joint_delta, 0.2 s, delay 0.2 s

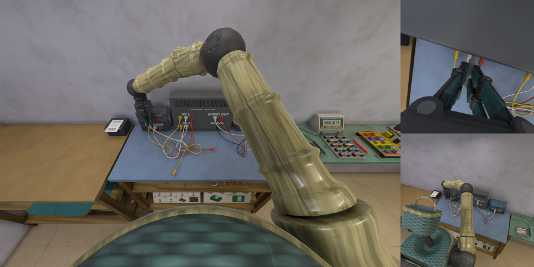R joints 116 -15 50 70 -48 -60 64, 764 311 131, 6 0 -100, 0 -100 0, 11. Torso joints 578. Base. Head 0 46. Camera 131 0 678, 70 0 -72, 0 -100 0

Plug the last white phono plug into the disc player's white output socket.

R496499499491501497496489 B500500500
